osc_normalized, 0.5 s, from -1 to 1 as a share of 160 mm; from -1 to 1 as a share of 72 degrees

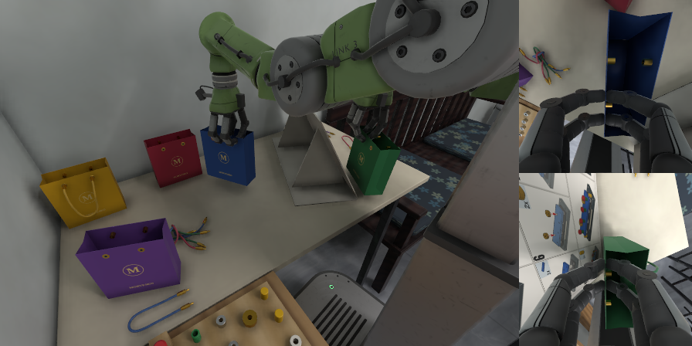R 193 -167 172, 0 0 -100, -60 -80 0, 0, tips 19 -6 146, 18 7 146, -18 6 146, -18 -6 146. L 412 140 178, -6 5 -100, 34 -94 -6, 0, tips 18 7 130, 18 -6 130, -18 -7 130, -18 7 130. Base. Camera -81 477 509, 60 -54 -59, -67 -74 -2

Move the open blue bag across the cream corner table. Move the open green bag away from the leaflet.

[0.000, 0.000, 0.000, 0.000, 0.000, 0.000, 1.00, 0.000, 0.000, 0.000, 0.000, 0.000, 0.000, 0.000, 0.000, 0.000, 0.000, 0.000, 0.000, -0.072, -0.511, -0.171, -0.033, -0.039, -0.275, 1.00, 0.000, 0.000, 0.000, 0.000, 0.000, 0.000, 0.000, 0.000, 0.000, 0.000, 0.000, 0.000, 0.000, 0.000, 0.000]
